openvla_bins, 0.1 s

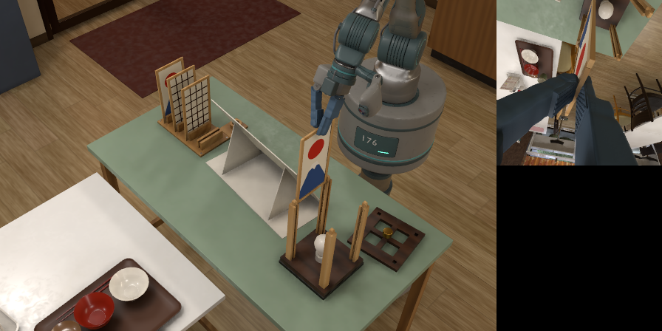R 178 -89 1442, -29 85 44, 69 50 -52, 4. Base. Camera 1467, -1 -70 -71

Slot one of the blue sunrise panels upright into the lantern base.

128 133 133 128 128 128 0 128 128 128
